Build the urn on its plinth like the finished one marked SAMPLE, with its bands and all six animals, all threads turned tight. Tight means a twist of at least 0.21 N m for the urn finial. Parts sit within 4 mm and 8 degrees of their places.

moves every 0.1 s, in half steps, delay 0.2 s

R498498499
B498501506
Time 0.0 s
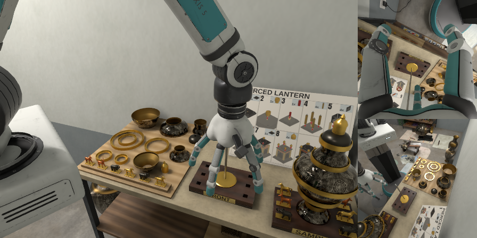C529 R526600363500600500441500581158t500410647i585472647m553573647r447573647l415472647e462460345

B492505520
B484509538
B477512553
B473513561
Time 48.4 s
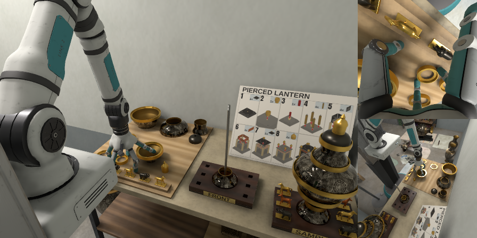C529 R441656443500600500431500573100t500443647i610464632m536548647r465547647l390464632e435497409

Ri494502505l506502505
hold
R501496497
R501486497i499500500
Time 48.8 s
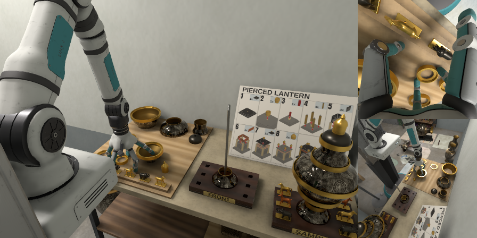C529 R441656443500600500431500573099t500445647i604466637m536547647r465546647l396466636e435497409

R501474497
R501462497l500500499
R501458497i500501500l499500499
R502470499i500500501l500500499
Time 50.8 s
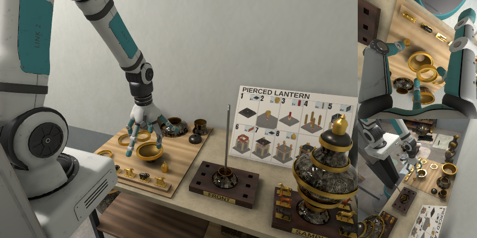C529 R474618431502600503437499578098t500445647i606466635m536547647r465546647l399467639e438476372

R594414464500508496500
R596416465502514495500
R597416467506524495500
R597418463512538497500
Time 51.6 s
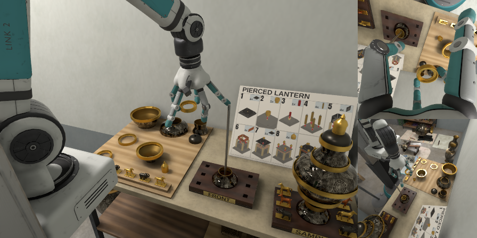C529 R515583415507599512468491594098t500445647i606466635m536547647r465546647l399467639e436473356

R568452439515550513500
R549478454510536511500
R530504470506522508500
R514534487503510505500
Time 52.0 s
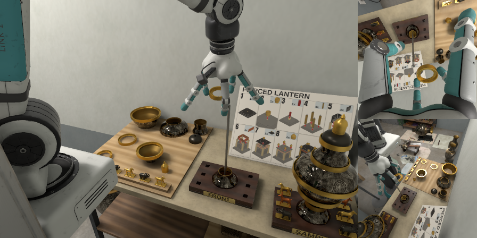C529 R531571402505598521509478597098t500445647i606466635m536547647r465546647l399467639e440473354

R505558496
R500582500
R497598499
R497604499
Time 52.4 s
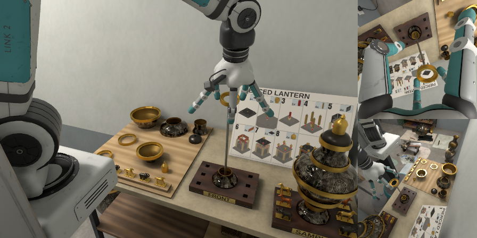C529 R534580400503597523516477596098t500445647i606466635m536546647r465546647l399467639e446475356

R499606498
R499606498
R499606498
R497604499
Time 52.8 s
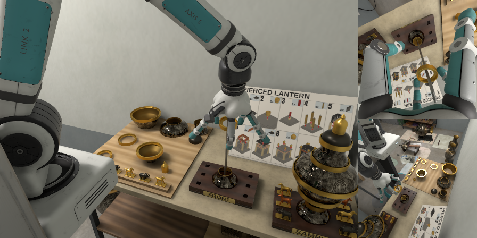C529 R534603400503597522516478596098t500445647i606466635m536546647r465546647l399467639e458480360

R497604499
R497600499
R499592498
R499572498
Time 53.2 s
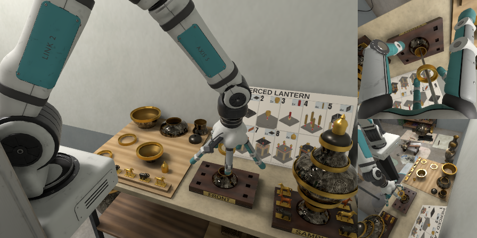C529 R534626400503597522516478596098t500445647i606466635m536546647r465546647l399467639e472488365

R499550498
R497524499
hold
hold
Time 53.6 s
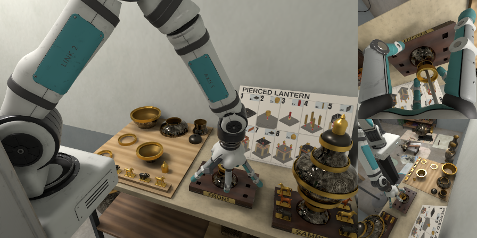C529 R534640400503597522516478596098t500445647i606466635m536546647r465546647l399467639e479494368

hold
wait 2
R497496499
hold
hold
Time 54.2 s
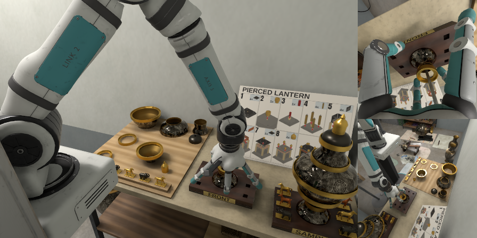C529 R534641400503597522516478596098t500445647i606466635m536546647r465546647l399467639e479494368

R497498499
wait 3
R498504501502500499500
R498512501
R498516501501500497500
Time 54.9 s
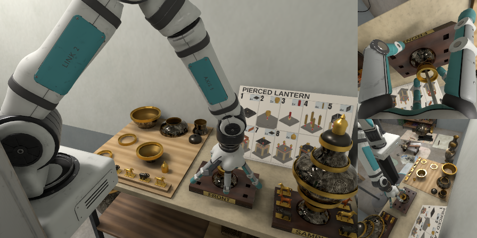C529 R534641400503597522516477596098t500445647i606466635m536546647r465546647l399467639e479494368

R500514500
R497512499
R499510498
R499508498
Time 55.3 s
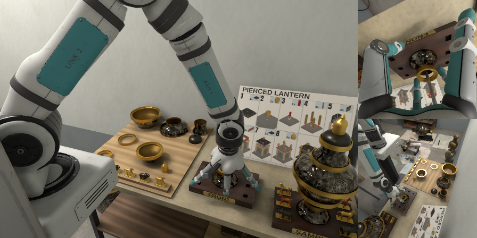C529 R534644400504597523515477596098t500445647i606466635m536546647r465545647l399467639e481496369

R499506498
R499504498
hold
hold
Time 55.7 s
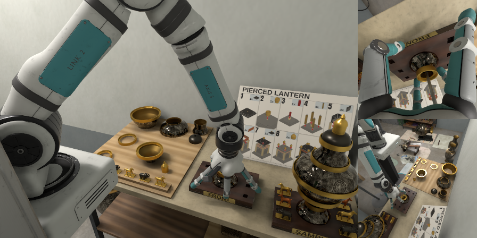C529 R534646400504597523515477596098t500445647i606466635m535546647r465545647l399467639e482497369

hold
Rt500498500i499500501m498500500r501500500l496499497
Rt500490502i494502504m503507502r496507502l500501500
Rt500478502i487504508m510517501r492514502l508503504
R497498499t500471500i483505509m513520500r485523500l510503505
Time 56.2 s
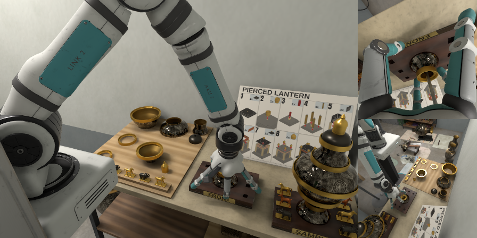C529 R534646400504597523515476596101t500442647i605466636m536548647r465547647l398467639e482497369

Ri485505507m514519498r485521498l512504505
Rm509513498l507502502
Rt500494499
hold
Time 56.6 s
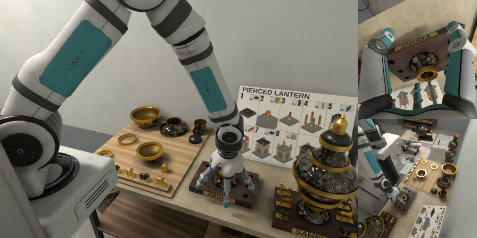C529 R534646400504597523515477596157t500414648i587472646m551570647r449570647l414472647e482497369

Rt500496499
Rt500499500r500501500
R499492498
R498480496
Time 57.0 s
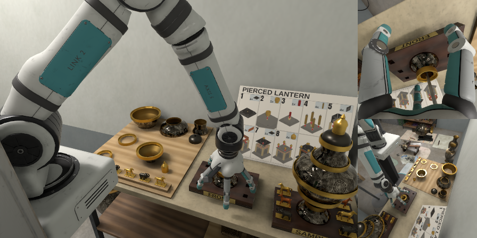C529 R534646400504597523515477596158t500409647i586472646m553573647r447572647l414472647e482497369

R498470490
R497464479
R493462468
R491460458
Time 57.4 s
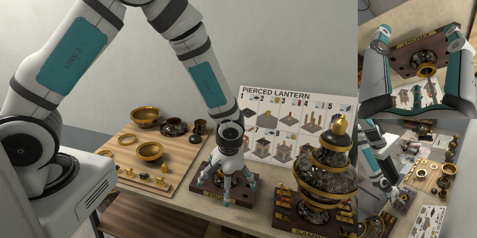C529 R533641398504597523515477596158t500410647i586472646m553573647r447573647l414472647e479494367

R490464451
R490470447
R490476447t500504500i495501501m498497500r502497500l504501500
R493478448t500507500i492502501m496494500r504494500l507502500
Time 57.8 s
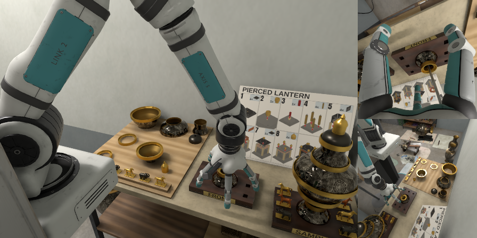C529 R532634389504597523515476596158t500410647i586472646m553573647r447573647l414472647e474488360

R497484446500502500500t500510500i489503501m495492500r506492500l509503500
R504494443500504500500t500510500i489504500m494491500r506492500l510503500
R514504436499506498500t500508500i490504500m494491500r506491500l510503500
R519512429498508496500t500506499i491503499m494491499r506491499l511503499
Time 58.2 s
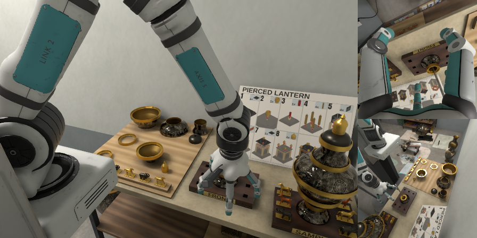C529 R531631377505597523517476596144t500420647i575475647m547565647r453565647l424475647e471486355

R521516423499510494500t500505500i491503500m494491500r506491500l510503500
R520514420499510494500t500505500i496501500m498497500r502497500l504501500
R520512420499510494500t500507500i496501500m497497500r503497500l504502500
R519510424497510495500t500499500i495502500m496495500r504495500l506502500
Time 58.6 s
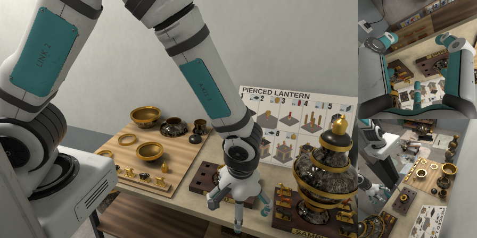C529 R536634361510597523522476594123t500428647i565479647m540555647r460555647l435479647e474488347

R517510434497508495500t500511500i478507498m486480498r515480498l523508498
R512508446t500499500i499500500m500499500r500499500l501500500
R509504458499504498500t500503499i504499500m503504500r497504500
R505502469t500502499i508497500m505507500r494507500l491497500
